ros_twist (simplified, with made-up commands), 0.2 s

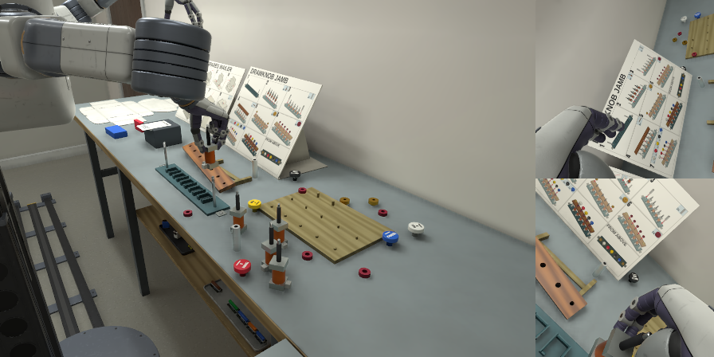R 419 -145 180, -1 1 -100, 94 34 0, 25, tips 15 26 124, 23 66 125, 7 66 125, -10 42 56, -22 42 51. L 511 377 432, 0 0 -100, -77 64 0, 96, tips 15 12 123, 21 -106 124, 4 -106 125, -13 -107 122, -28 -104 102. Base. Camera 148 -1027 509, 40 81 -42, 90 -44 -1

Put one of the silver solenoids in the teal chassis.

right_twist: {linear: {x: -0.035, y: 0.210, z: -0.072}, angular: {x: 0.00, y: 0.00, z: -0.33}}
right_gripper: {position: 0.010}
right_thumb: {thumb_x: 0.000, thumb_y: 0.000, thumb_z: 0.000}
right_index: {index_x: 0.000, index_y: 0.000, index_z: 0.000}
right_middle: {middle_x: 0.000, middle_y: 0.000, middle_z: 0.000}
right_ring: {ring_x: 0.000, ring_y: 0.000, ring_z: 0.000}
right_little: {little_x: 0.000, little_y: 0.000, little_z: 0.000}
left_twist: {linear: {x: 0.000, y: 0.000, z: 0.000}, angular: {x: 0.00, y: 0.00, z: 0.00}}
left_gripper: {position: 0.096}
left_thumb: {thumb_x: 0.000, thumb_y: 0.000, thumb_z: 0.000}
left_index: {index_x: 0.000, index_y: 0.000, index_z: 0.000}
left_middle: {middle_x: 0.000, middle_y: 0.000, middle_z: 0.000}
left_ring: {ring_x: 0.000, ring_y: 0.000, ring_z: 0.000}
left_little: {little_x: 0.000, little_y: 0.000, little_z: 0.000}
cmd_vel: {linear: {x: 0.000, y: 0.000}, angular: {z: 0.00}}
